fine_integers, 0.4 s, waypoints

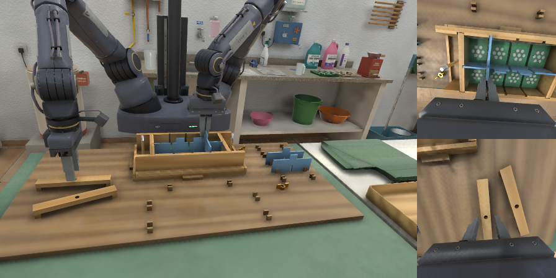R 497 -304 63, 0 0 -100, 100 1 0, 36. L 371 63 103, 0 0 -100, 1 -100 0, 3. Base. Camera 1114 -108 452, -87 22 -43, 21 98 7
49718,-30412,6324,22114,22267,56,3629,37073,6331,10335,31385,118,-65,296,0,0,0

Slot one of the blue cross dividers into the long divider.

49734,-30410,6289,22128,22273,3,3629,37073,6331,9135,31376,144,-31,9,20,49,1
